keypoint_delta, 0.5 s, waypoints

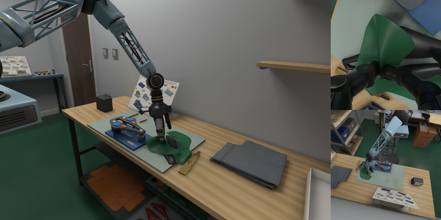R 3 435 764, 17 96 -24, 11 22 97, 0, tips 0 -19 178, 30 82 179, 0 3 172, -30 125 157. Base. Camera 514, 1 36 93, 100 -4 0

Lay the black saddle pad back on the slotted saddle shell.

R518469501468515551462507552t500506498i500501500m500489494r500499501 B500500500
